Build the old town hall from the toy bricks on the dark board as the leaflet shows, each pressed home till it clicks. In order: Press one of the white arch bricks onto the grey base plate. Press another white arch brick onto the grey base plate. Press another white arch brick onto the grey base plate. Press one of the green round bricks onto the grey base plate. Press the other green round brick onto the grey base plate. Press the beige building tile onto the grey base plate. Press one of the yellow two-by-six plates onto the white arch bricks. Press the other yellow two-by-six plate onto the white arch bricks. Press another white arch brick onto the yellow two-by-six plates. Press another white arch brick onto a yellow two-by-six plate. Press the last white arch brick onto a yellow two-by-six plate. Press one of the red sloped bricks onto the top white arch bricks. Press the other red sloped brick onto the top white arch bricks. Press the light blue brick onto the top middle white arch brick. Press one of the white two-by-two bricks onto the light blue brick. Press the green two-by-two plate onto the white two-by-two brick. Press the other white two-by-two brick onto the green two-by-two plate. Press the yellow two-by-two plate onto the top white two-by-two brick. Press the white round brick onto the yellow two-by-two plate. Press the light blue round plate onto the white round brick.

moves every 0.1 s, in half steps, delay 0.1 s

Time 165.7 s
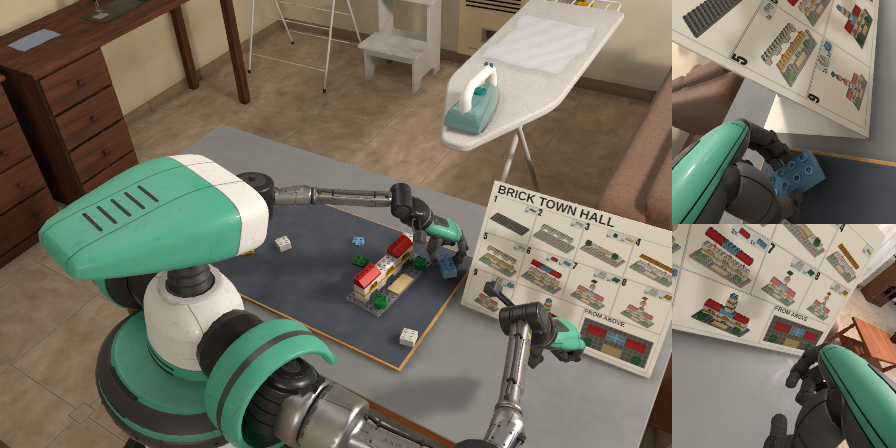C540 R580761453500600500588500547019t517523606i517570608m506543574r490540566l479539560e525708363 L540771539500600501400500490026t516473624i523432625m506432625r490460561l479460555e431711535

L417432498498554499500
L411440496498560501500
L407456495499562502500r500499498l500499498
L411474496499560502500
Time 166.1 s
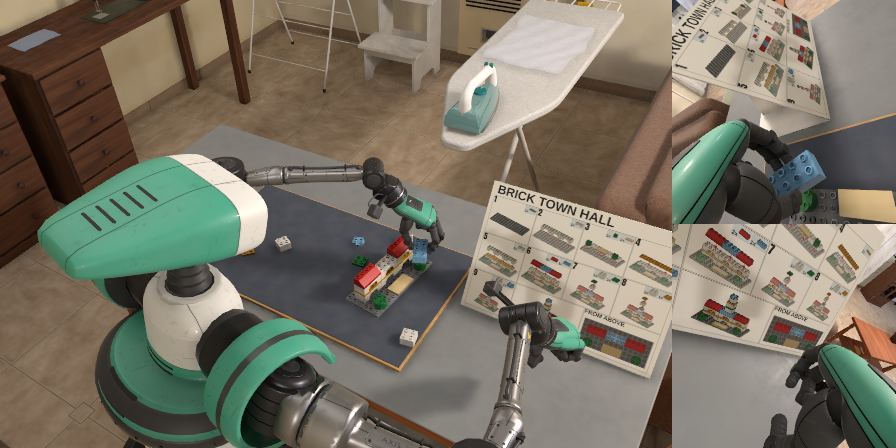C540 R580761453500600500588500547019t517523606i517570608m506543574r490540566l479539560e525707363 L523758539501600501404501528026t516473624i523432625m506432625r490459558l478459553e416707545

L420492496498556501500
L440508496498542501500t501481495r500498499
L461514498498528501500
L482510499
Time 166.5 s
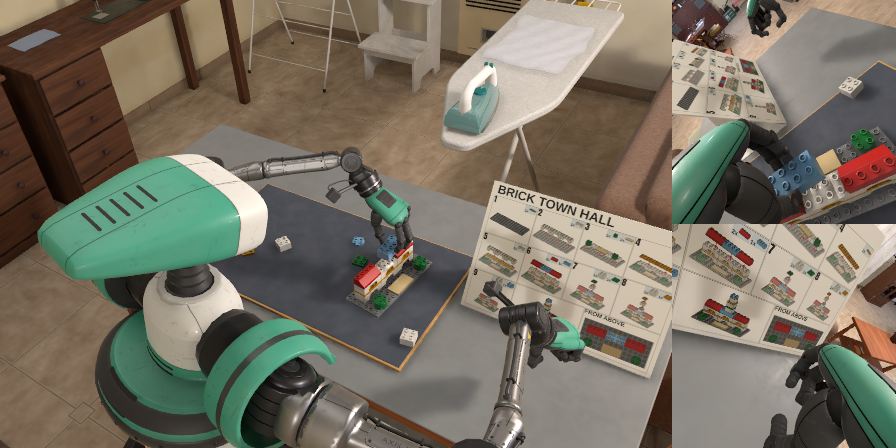C540 R580761453500600500588500547019t517523606i517570608m506543574r490540566l479539560e525708363 L507755538502600501421501561026t516473624i523432625m506432625r490458556l478459551e405709548

L494504500499504502500
hold
L500500500499500502500
hold
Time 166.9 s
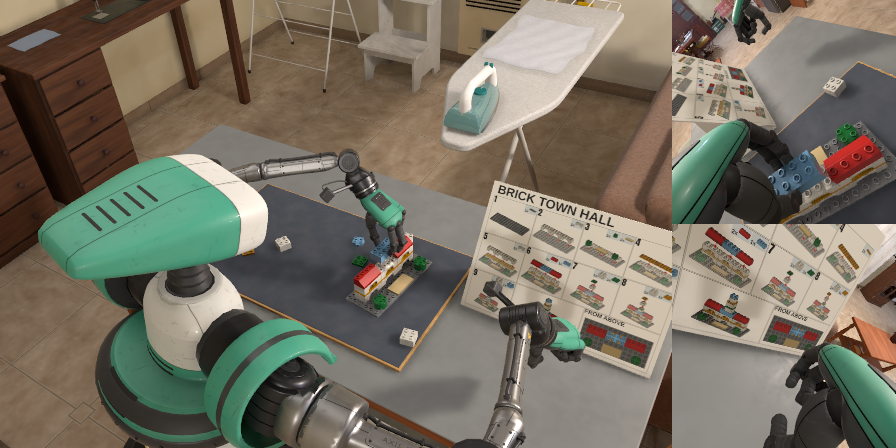C540 R580761453500600500588500547019t517523606i517570608m506543574r490540566l479539560e525707363 L504756538501600500425501566026t515473624i523432625m506432625r490457556l478459551e404710548

hold
L498508499500502500500
L498514499500504500500
L498514499e500500500
